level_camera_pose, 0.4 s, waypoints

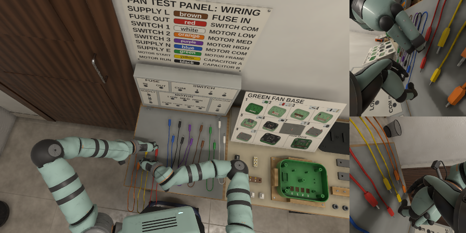R -118 1086 194, 8 83 55, -99 0 14, 10, tips 15 23 90, 15 56 91, 5 37 62. L -124 1089 276, 7 85 53, -99 -1 14, 9, tips 15 -24 90, 15 -55 91, 6 -37 60. Base. Camera 1146, 0 93 36, 100 0 0
R470772298508583555401500514010t500500500i500500500m500500500 L469772319507585553401499514009t500500500i500500500m500500500 B500500500

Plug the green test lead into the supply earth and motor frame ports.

R485763315508578562401500514010i500501500 L489764335507583555401499514010t500501501i500501500m500500502
